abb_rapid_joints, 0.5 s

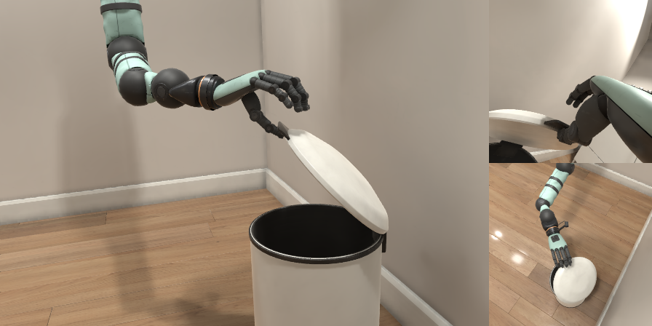R joints 5 0 86 -48 -3 -3, 487 201 556, 54 51 -67, 48 47 74, 51, tips 15 14 125, 23 77 125, 5 82 125, -14 78 122, -35 79 109. Torso joints 80. Base. Camera 1151 -156 688, -89 36 -27, 38 92 -5
MoveAbsJ [4.6,-0.3,86.4,-48.4,-2.5,-3.4], vmax, fine, tool0;
g_MoveTo 50.6;
Set_thumb [14.8,13.7,124.6];
Set_index [23.2,77.2,125.3];
Set_middle [5.0,81.6,125.4];
Set_ring [-13.6,78.1,121.8];
Set_little [-34.7,78.8,109.2];
Set_torso [80.1];
Set_base [0.0,0.0,0.0];

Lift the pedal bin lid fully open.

MoveAbsJ [-3.8,16.9,70.5,-55.5,-3.6,-2.1], vmax, fine, tool0;
g_MoveTo 38.5;
Set_thumb [15.3,21.1,123.6];
Set_index [22.3,71.5,124.3];
Set_middle [5.0,74.6,124.4];
Set_ring [-13.1,73.1,121.8];
Set_little [-33.7,73.8,109.2];
Set_base [-0.1,0.1,0.0];
